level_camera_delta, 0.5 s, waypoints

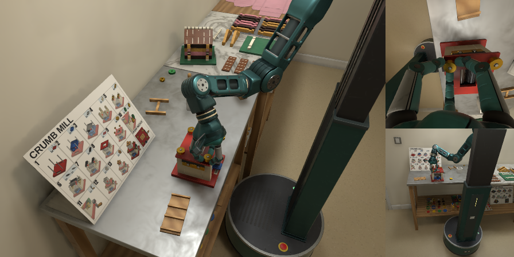R 47 708 609, -1 100 0, -59 0 81, 25, tips 0 -20 153, 18 10 153, -18 10 153. Base. Camera 1700, 0 69 72, 100 0 0

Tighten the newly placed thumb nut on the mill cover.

R500500501500586500482t500511495i487493493m513493494 B500500500
